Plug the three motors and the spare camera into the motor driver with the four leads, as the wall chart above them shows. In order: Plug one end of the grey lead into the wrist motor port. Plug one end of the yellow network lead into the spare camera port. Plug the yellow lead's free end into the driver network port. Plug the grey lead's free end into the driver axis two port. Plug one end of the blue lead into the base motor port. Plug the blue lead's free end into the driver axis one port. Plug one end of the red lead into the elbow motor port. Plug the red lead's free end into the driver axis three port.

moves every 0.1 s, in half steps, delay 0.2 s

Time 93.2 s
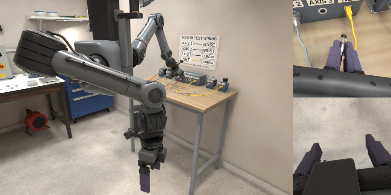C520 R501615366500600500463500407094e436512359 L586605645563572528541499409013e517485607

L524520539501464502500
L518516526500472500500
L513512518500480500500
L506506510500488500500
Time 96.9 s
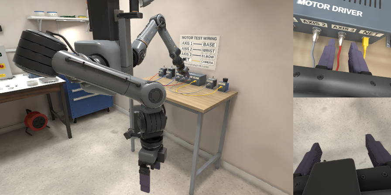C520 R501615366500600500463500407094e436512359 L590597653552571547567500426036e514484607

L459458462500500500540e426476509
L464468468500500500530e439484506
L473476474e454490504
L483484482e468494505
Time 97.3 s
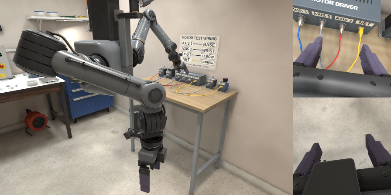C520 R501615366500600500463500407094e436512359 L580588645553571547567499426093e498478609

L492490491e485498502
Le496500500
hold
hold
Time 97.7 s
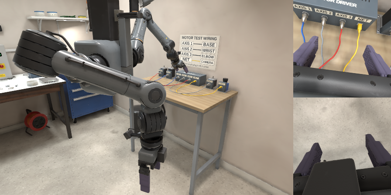C520 R501615366500600500463500407094e436512359 L578585642552571547567499426094e493477609

hold
hold
hold
hold
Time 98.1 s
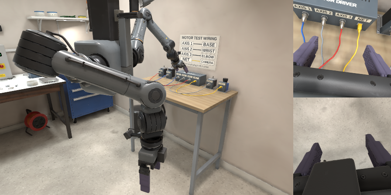C520 R501615366500600500463500407094e436512359 L578585642552571547567499426094e493477609

hold
hold
hold
hold
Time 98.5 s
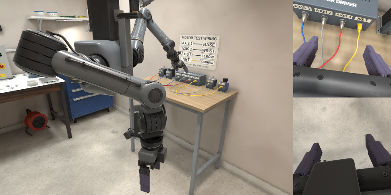C520 R501615366500600500463500407094e436512359 L578585642552571547567499426094e493477609

done
